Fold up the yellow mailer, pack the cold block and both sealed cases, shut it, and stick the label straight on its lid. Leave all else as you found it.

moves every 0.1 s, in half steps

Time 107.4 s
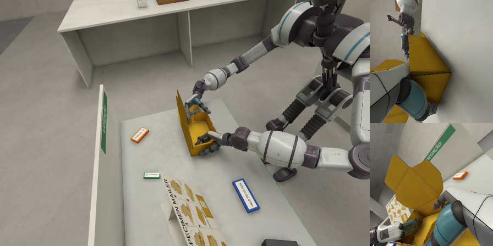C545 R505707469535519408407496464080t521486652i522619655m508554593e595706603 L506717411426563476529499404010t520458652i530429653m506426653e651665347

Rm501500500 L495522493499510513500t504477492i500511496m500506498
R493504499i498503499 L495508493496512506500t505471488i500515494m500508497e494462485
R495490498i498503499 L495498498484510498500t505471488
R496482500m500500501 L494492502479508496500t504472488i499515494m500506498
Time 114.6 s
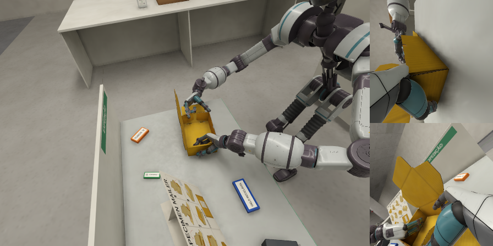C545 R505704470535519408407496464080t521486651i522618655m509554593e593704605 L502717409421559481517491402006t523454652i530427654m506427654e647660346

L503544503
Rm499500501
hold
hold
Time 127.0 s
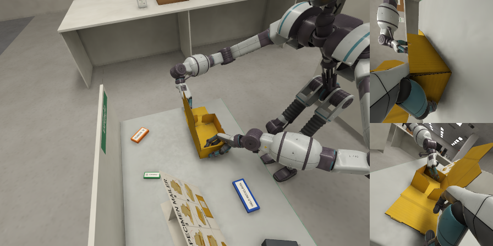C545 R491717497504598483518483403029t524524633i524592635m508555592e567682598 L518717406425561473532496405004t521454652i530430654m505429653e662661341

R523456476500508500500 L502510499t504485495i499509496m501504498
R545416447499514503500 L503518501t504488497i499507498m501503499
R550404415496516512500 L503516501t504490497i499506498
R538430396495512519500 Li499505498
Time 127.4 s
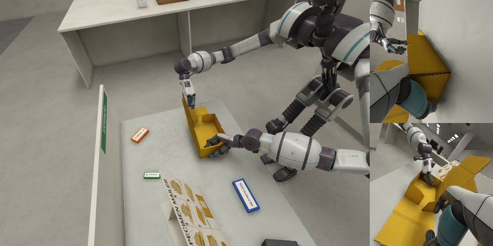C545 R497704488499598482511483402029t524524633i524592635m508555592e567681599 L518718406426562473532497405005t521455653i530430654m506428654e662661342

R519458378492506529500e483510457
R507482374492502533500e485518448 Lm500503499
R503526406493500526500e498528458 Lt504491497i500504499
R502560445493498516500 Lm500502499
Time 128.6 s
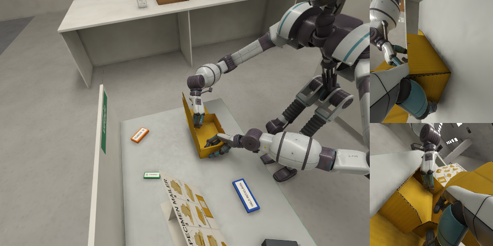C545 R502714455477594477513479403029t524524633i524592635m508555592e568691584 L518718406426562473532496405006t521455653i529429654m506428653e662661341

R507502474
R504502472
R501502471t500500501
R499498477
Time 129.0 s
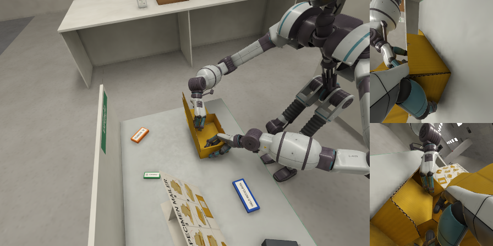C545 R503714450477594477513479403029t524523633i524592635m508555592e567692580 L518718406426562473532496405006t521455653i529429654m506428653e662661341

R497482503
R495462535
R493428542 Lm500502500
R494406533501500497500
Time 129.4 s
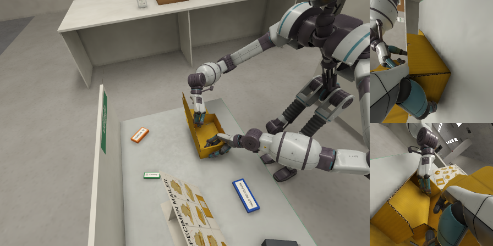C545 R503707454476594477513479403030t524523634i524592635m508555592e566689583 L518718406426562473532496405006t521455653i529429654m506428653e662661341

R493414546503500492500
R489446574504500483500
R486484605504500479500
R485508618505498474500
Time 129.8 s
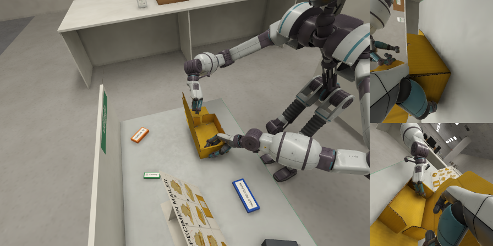C545 R501694467484596479511480403029t524523634i524592635m508555592e564682591 L518718406426562473532497405006t521455653i529429654m506428654e662661341

R486528620507498474500
R487540611505500476500
R491568594506500483500e530498553
R495594578504500488500e534510542
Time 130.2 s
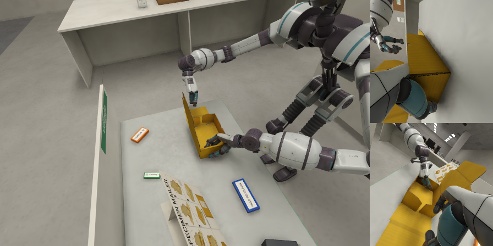C545 R500702490499598482509482402029t524523634i524592635m508555592e569681603 L518718406426562473532497405006t521455653i529429654m506428654e662661341

R497610557e535522529
R498612542e535528518
R500588522
R500554506
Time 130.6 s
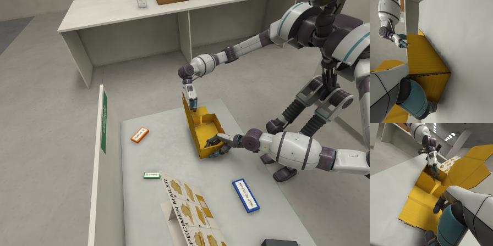C545 R500722499502598482508482402029t524523634i524592635m508555592e575685607 L518718406426562473532496405006t521455653i529429654m506428654e662661341

R501524497
hold
hold
R506508487
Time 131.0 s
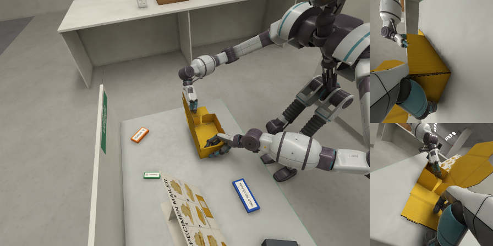C545 R500724500501599483508483402029t524524633i524592635m508555592e576686607 L518718406426562473532496405006t521455653i529429654m506428654e662661341

R510508477499502498500
R511508474
R507508480
R503506486
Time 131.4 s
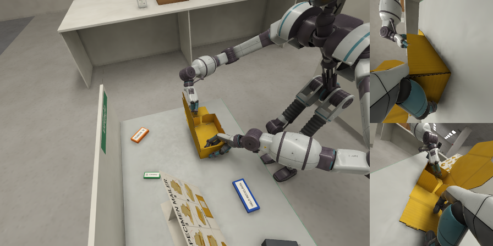C545 R501724497501599484507484402030t523523633i524592635m508555592e575686606 L518718406426562473532496405006t521455653i529429654m506428654e662661341

R502502488t502500500
R503498490493500499500t502501500
R503492490489500500500
R501486493485502500500t502503499
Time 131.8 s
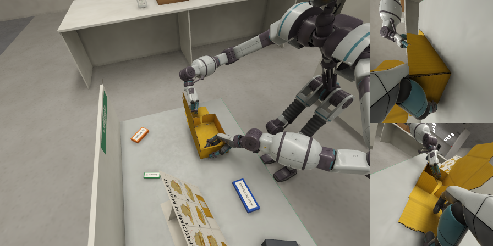C545 R501723496502598481508481402032t524521635i524592635m508555592e576687606 L518718406426562473532497405006t521455653i529429654m506428654e662661341

R501482493482502499500
R501480493482500499500t501504498
R502480488487500499500
R502476484t501504497 Lt503492498i500501500m500502499
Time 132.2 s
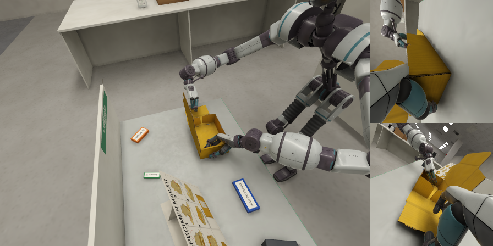C545 R501719496502596471507471405031t525522635i524592635m508555592e578689607 L519718406426562473531496405006t521456653i529430654m506429654e662661341

R504476479502502499500t500505497
R506472472506500500500
R506468463511500500500t499502500i500499500 Lm500501499
R510466451515500500500
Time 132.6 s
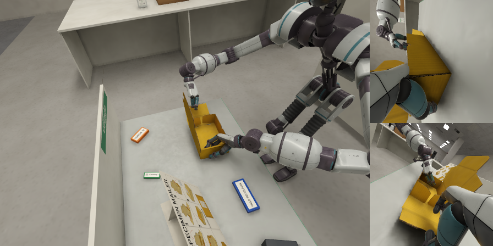C545 R502713493502597475508474404029t525524633i524592635m508555592e575686606 L519718406426562473531496405006t521456653i529430654m506429653e662660341

R510466440517502500500t500504500i501497499m500499498
R511476437511500500500t500504500m500499496
R510490440t500504500i500497499
R508502451500500500500t500504500i500497499m501500496
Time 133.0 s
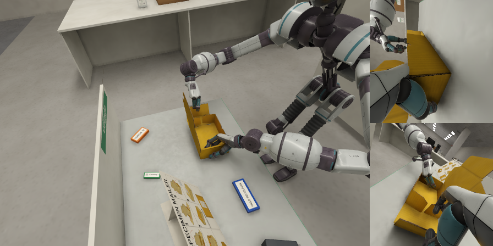C545 R504706482501599483508483402024t525526632i525589634m508554589e569683599 L519718405426562473532497405006t521456653i529430654m506429653e662661341

R505512465t500504501i500496500m501500496e493504483
R501524480t500504501i501496500m500500496
R498534496502500499500t500503502i501496500m500500496
R496538512517500500500t499502502i500496499m500500497
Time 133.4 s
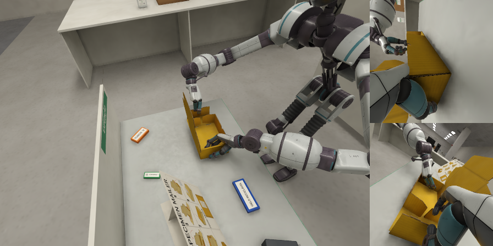C545 R505708478501599484507484402012t526537628i526585634m509554584e568684597 L519718406426562473532497405006t521456653i529430654m506428653e662661341

R495538526533500502500m500501497
R495516519527500502500t499502500i500496499m500501497 Lm500501500
Rt500503499
Rt501507499i501493499
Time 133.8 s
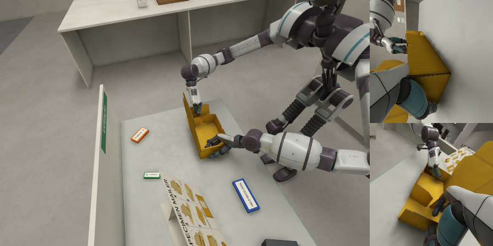C545 R505713483500600499507499400011t524536632i526580633m509555581e565681596 L519718406426562473531497405006t521456653i529430654m506428654e662661341

Rt501508499i501494499
Rt501507499i501494499m500501499
Rt500506498i500496499
Rt500505499i500496500
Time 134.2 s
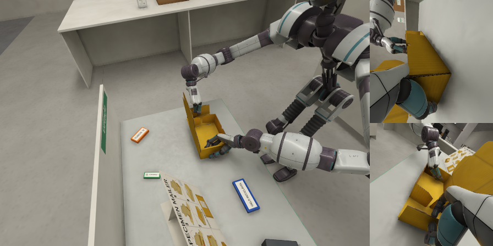C545 R505712483500600499507499400001t525543631i527573632m509556580e565681596 L519718406426562473531497405006t521456653i529430654m506428654e662661341

Rt500505499i500496500m500500499
Rt500506499i500496500
Rt501507498i501496499
Rt501507498i501496499
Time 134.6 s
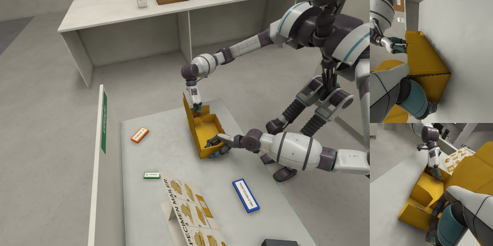C545 R505712483500600499507499400000t525546631i528568632m509556579e565681596 L519718406426562473531497405006t521456653i529430654m506428654e662661341

Rt501507498i501496500
hold
Rt500507497i500496499
Rt500508497i500495498
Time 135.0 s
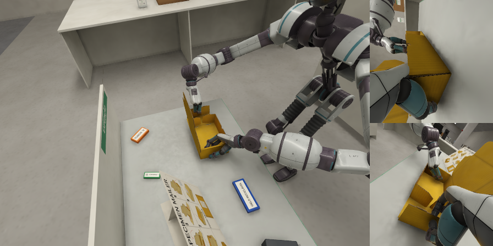C545 R505712483500600499507499400000t525548632i528567633m509556579e565681596 L519718406426562473531497405006t521456653i529430654m506428654e662661341

Rt501508497
Rt501507497i501495498
Rt501508497i501494498
hold
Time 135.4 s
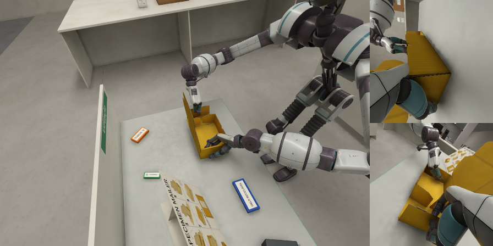C545 R505712483500600499507499400000t524548632i528567633m509556579e565681596 L519718406426562473532497405006t521456653i529430654m506428654e662661341

R498492490509500501500t501505498i501496499
R502472473522500500500t501506497i501496498
R505454455529500501500t501507496i501495497
R510444444529500503500t501508496i501494497
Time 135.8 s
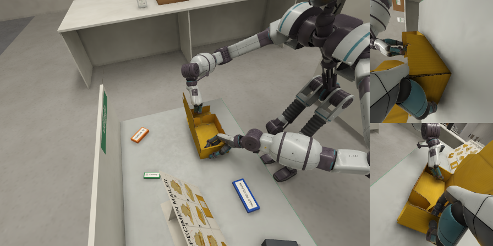C545 R506706478499599513507513401000t524547633i528567634m509556579e559677589 L519718406426562473532497405006t521456653i529430654m506429654e662661341

R512446435527500502500
R512450428522500502500i501494496
R514462423520500501500 Lt503491497
R513472419518500501500
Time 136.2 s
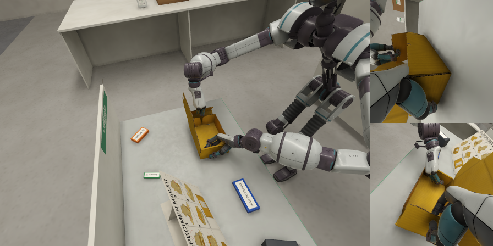C545 R509697465498596528507528404000t524547633i528568635m509556579e550670573 L519718406426562473532496405006t521456653i529430654m506428654e662661341

R510484435513500499500
R505494464506500500500
hold
Rt502507497i501494496
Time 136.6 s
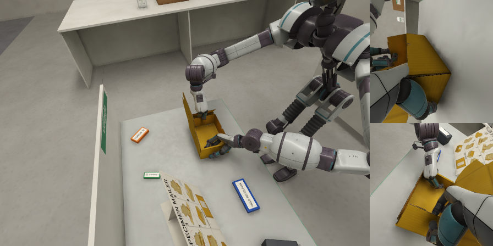C545 R510695459497594533507533406000t523547633i528568635m509556578e548668563 L519718406426562473532496405006t521456653i529430654m506428654e662661341

Rt502508496
Ri501493495
Ri501493496
Rt502504502i500500504m500498504
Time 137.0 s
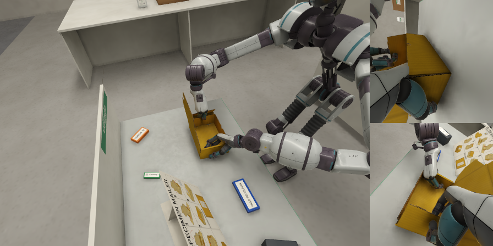C545 R510695459497595533507533406000t523547633i528568635m509556578e548668563 L519718406426562473532496405006t521456653i529430654m506428654e662661341

Rt501487515i496520518m499497525
Rt497462521i497544521m498519560
Rt498448516i503553513m497557568
Rt496459506i504540501m498568548
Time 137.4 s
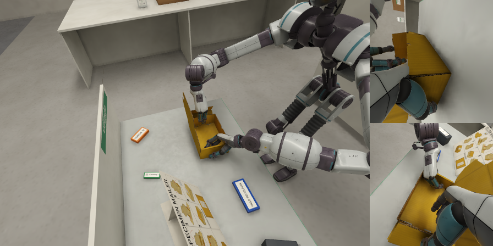C545 R510695458497595532507533406077t521505655i526618656m506587648e548668563 L519718406426562473532497405006t521456653i529430654m506428654e662661341

Rt500477499i505516498m499549517
Rt501486497i502507498m500521502
Rt501493498m500515499
hold
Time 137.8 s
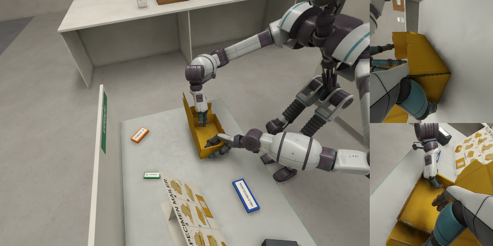C545 R510695458498595532507532406119t522486652i529629654m506626655e548668563 L519718406426562473532497405006t521456653i529430654m506428654e662661341

hold
R496474517481492501500t500502501i500498501m500497500
R494448537463484504500t500505501i500495501m500492500
R490438556453480506500t500508501i500491501m500489500
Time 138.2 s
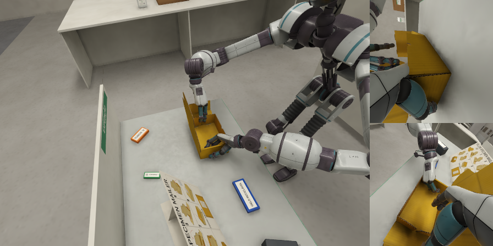C545 R510688462494598517513517402116t522488652i529625655m506624654e549669570 L519718406426562473532497405006t521456652i529430654m506428654e662661341

R488450561453482506500t500511501i500490500m500489500e536518600
R481468566459488506500t500512501i500490500m500489500
R477484570465494505500i500490500m500489501
R476498573471498503500i500490500m500489500
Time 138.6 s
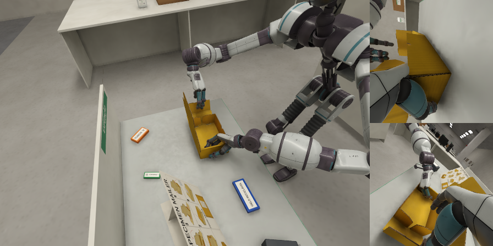C545 R506682474489599489521491403088t522502655i529612655m506610655e557673589 L519718406426562473531497405006t521456652i529430654m506428654e662661341

R474504573476500503500t500502498i500490500m500489500
R476508573476502503500t500505499i501490500m500489500
R475510571476502503500t500508500i501489500m500489500
R473516571476502503500t499510500i500490500m500495500
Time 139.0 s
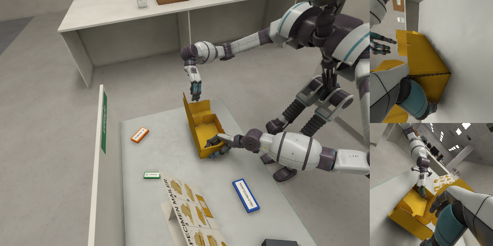C545 R501683488486595472520475405068t522508653i530598655m506596655e567677603 L519718406426562473531497405006t521456652i529430654m506428654e662661341

R471522568474502504500t500511500i500495500m500496500
R473534561469504504500t500511500i500497500
R472546553465504505500t500501500i500497500
R473560541465506504500t500510499i500491499m500495499
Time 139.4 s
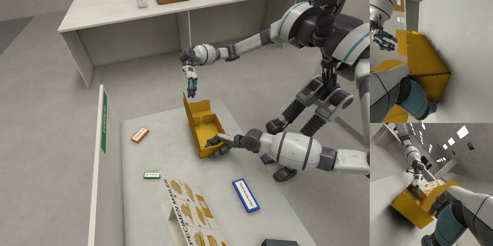C545 R495689499482586452519455413055t522517653i530593655m506594655e578684612 L519718406426562473532497405006t521456652i529430654m506428654e662661341

R475568529465506504500t500501500i500500499m500500499
R484572513468504502500t500502500i500501500
R490572497475504502500t499500500i500505500m500503500e541560475
R499566481480502499500t500501500m500501501e531550470
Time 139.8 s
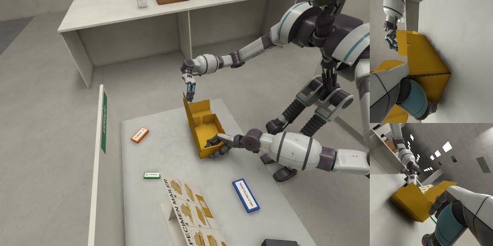C545 R492702501479574436517438423052t521521653i530593654m506594654e589697609 L519718406426562473531497405006t521456652i529430654m506428654e662661341

R502558469484502498500
R510534446486500497500
R515516425488500496500
R518502413488500496500
